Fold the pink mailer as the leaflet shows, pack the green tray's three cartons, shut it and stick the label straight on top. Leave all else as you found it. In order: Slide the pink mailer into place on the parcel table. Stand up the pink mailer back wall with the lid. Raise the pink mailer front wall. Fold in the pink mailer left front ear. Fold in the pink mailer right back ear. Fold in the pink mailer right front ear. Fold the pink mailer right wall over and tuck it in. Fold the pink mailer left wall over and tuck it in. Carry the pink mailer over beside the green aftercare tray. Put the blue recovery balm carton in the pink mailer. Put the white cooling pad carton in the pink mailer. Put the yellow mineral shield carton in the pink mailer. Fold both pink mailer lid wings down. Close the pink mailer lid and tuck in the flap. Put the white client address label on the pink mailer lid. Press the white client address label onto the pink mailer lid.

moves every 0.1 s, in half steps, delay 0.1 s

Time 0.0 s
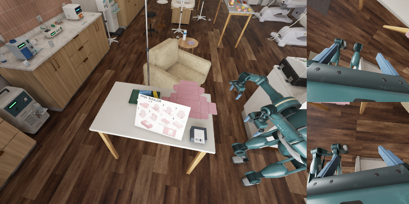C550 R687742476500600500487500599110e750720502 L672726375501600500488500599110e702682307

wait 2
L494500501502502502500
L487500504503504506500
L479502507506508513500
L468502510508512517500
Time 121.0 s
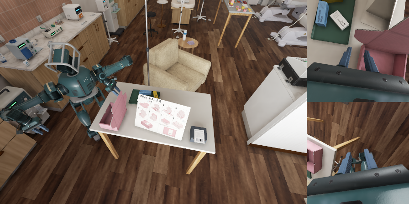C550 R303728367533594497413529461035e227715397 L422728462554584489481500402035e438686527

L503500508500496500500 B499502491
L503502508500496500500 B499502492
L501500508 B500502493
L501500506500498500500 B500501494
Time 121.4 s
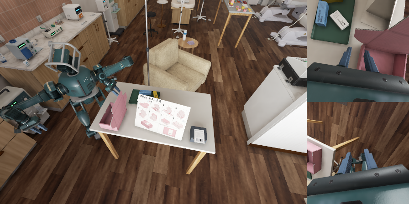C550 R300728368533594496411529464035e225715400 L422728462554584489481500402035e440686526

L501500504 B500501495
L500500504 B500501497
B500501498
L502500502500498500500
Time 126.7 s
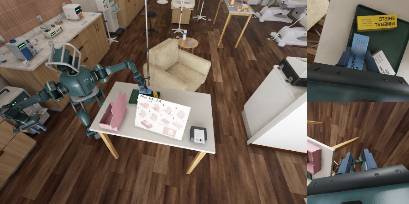C550 R298728369532594495411529465035e223714402 L480759505537593497492500400039e430725574

L418430492502504514500e510496487
L395460489502506518500e505504495
L383480487501508520500
L375488486503508523500
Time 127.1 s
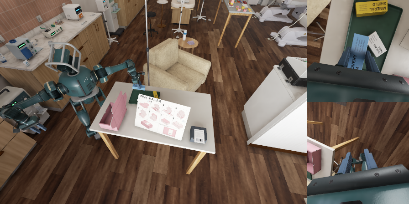C550 R298728369533594495411529465035e224715402 L462746503527596496488500401039e431724572

L375490480503506523500
L381492465501504520500
L387492450502504518500
L398492433502502516500
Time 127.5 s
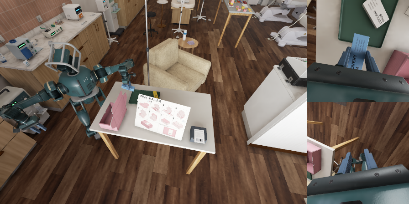C550 R298728369533594495411529465035e224715402 L436744497513599497484500401039e434720569

L407494420502500512500
L421496407e533416399
L436498397498502502500e520414388
L456500388497502494500
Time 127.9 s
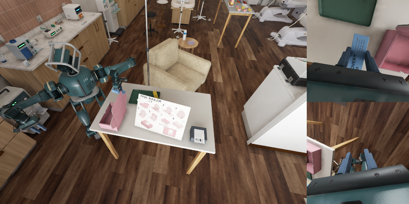C550 R298728369532594495411529465035e224715402 L417742479507600499483501401039e442705551

L471502379498502488500
L481502377496502485500
L485504379494504485500
L487504375494504483500e469464379
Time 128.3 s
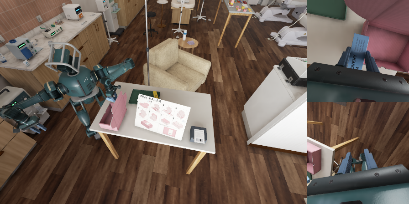C550 R298728369532594495411529465035e224715402 L411743454516599498482501402039e442690523

L491504376496502483500e460470382
L495504376496500483500e457484390
L501506379494500483500e452494397
L503506377494500483500
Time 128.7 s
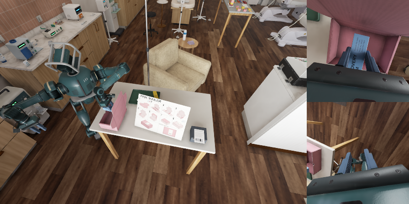C550 R298728369532594495411529465035e224715402 L409744428528596495480501402039e434684497

L504506390496502485500
L502504434495502489500
L501502476497500496500
L502500496
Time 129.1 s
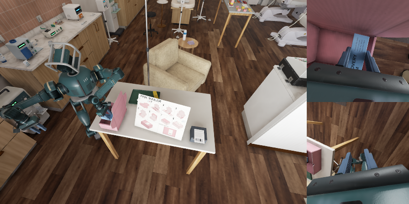C550 R298728369533594495411529465035e224715402 L410745409537593493480500402039e424685480

hold
hold
hold
L499512496
L497528494
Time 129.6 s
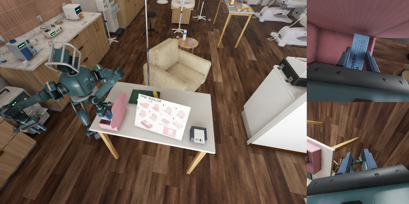C550 R298728369533594495411529465035e224715402 L410745409537593492480500402039e424685480

L497550496500502500500
L498566498
L500572500
L500568500
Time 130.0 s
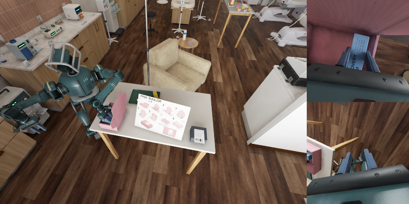C550 R298728369533594495411529465035e224715402 L409755408537593492479500402039e425690477

L500550500
L500530500
L498514500
hold
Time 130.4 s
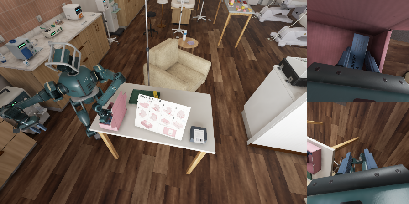C550 R298728369533594495411529465035e224715402 L409766408537593492479500402039e426695476

hold
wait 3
L502498500
hold
hold
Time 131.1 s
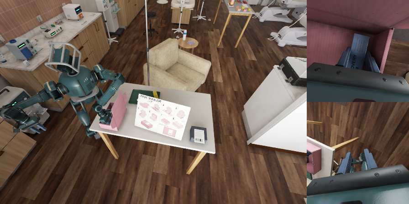C550 R298728369533594495411529465035e224715402 L409767408537593492479500402039e426696475

hold
L500500500500500500510
hold
hold
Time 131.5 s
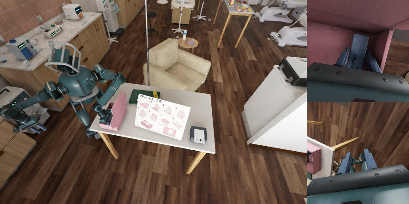C550 R298728369533594495411529465035e224715402 L409767408537593492479500402048e426696476

hold
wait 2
L500472500
L500422500e492458513
L501402510
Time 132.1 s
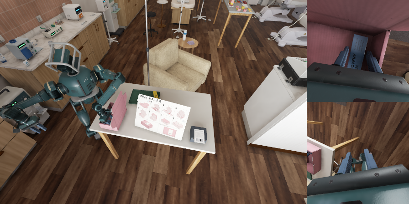C550 R298728369533594495411529465035e224715402 L410762408537593492479500402049e426695476

L500420528
L505452557
L509470592
L512480614
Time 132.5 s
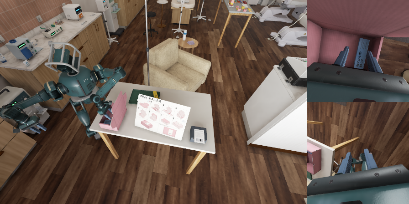C550 R298729369533594495411529465035e223715402 L410747417537593492479500402049e427686484

L513484621
L513484621e533492605
L511484620
L511484620502498500500
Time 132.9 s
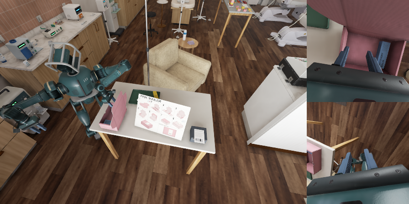C550 R298728369533594495411529465035e223715402 L413742444537593491479499402049e437683506

L513484623
L513484623
L513484621
L527490610501492504500
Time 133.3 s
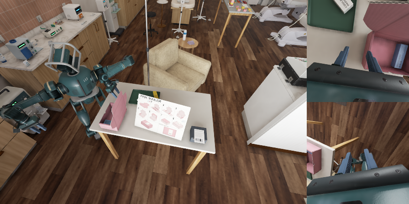C550 R298728369533594495411529465035e223715402 L416739470537593491479499402049e441688531

L550498587499480510500
L573510558498466514500
L592520524498454518500
L603526501497448522500
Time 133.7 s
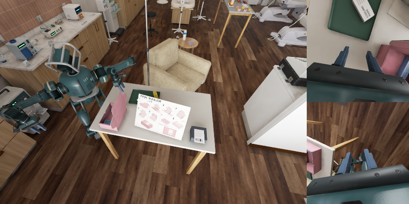C550 R298728369533594495411529465035e223715402 L428739486530595496497496400049e440704554

L608528493495448524500
L606530493495448522500
L608530491495446522500e503494490
L606528489496448520500
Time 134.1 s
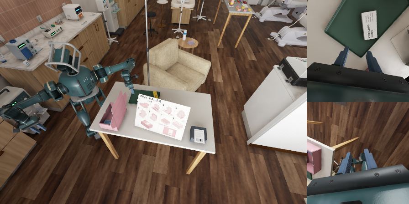C550 R298728369533594495411529465035e223715402 L451745485513599502537497407049e440710557

L604526489494450519500
L580522492496460516500
L541512495497480506500
hold
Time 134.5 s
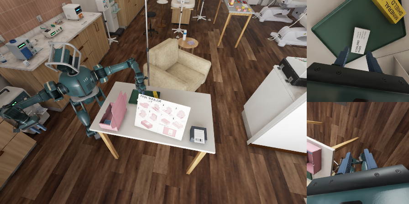C550 R298728369533594495411529465035e223715402 L469750483499600500564501424049e442708552

hold
hold
hold
L500522498500498500522
L502546498
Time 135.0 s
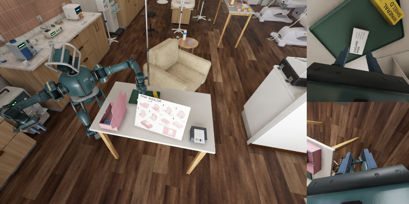C550 R298728369533594495411529465035e224715402 L470750483500600500565500424049e442708552

L502556498
L502554496
L500548498
L500542500
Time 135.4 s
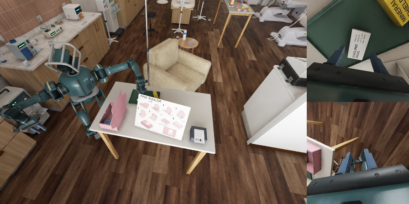C550 R298728369533594495411529465035e224715402 L470761482500600500565500424071e442710552

L500536500
L500534500
L500520500
hold
